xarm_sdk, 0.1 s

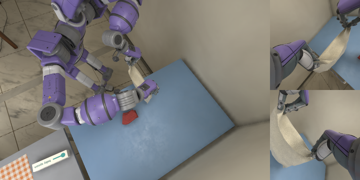R 556 -183 1053, 33 18 -93, 32 91 28, 0, tips 15 30 123, 20 44 123, 5 43 124, -12 47 122. L 411 -59 1054, -8 -5 -100, -87 -49 10, 0, tips 15 -29 123, 22 -42 122, 4 -44 124, -13 -46 121. Base. Camera 560 -478 1785, -11 35 -93, 95 32 1
right.set_servo_cartesian([555.6, -182.8, 1052.7, 163.0, 14.0, 156.5])
right.set_gripper_position(0)
right.move_thumb(15.5, 30.0, 123.0)
right.move_index(19.7, 44.0, 123.3)
right.move_middle(4.7, 43.0, 123.6)
right.move_ring(-12.4, 46.6, 121.9)
left.set_servo_cartesian([411.2, -59.4, 1053.5, 174.5, 0.0, -60.7])
left.set_gripper_position(0)
left.move_thumb(15.5, -28.8, 123.4)
left.move_index(22.1, -41.7, 122.5)
left.move_middle(4.5, -44.1, 124.4)
left.move_ring(-12.7, -46.5, 121.2)
base.move(0.0, 0.0, 0.0)

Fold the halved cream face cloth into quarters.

right.set_servo_cartesian([561.6, -183.2, 1044.6, 164.5, 14.4, 156.8])
right.move_thumb(16.3, 38.1, 120.9)
right.move_index(19.7, 39.4, 121.5)
right.move_middle(4.9, 42.6, 123.4)
right.move_ring(-12.4, 46.5, 121.9)
left.set_servo_cartesian([417.6, -59.2, 1039.5, 175.9, 0.1, -60.7])
left.move_thumb(16.7, -43.9, 119.1)
left.move_index(19.9, -36.4, 120.4)
left.move_middle(5.0, -40.9, 121.6)
base.move(0.0, -0.1, 0.0)
